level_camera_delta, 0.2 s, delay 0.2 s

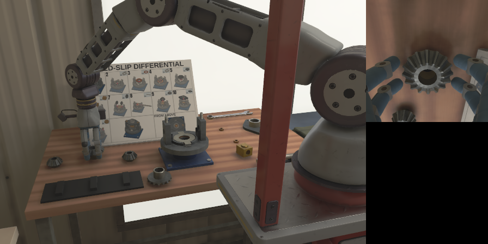R -305 464 936, 0 100 0, -25 0 97, 72, tips 18 -44 146, 18 44 146, -18 44 147, -18 -45 146. Base. Camera 496, -1 37 93, 100 2 0

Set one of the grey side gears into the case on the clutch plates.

R500500500500500500481t500511500i500489500m500489500r500511500 B500500500
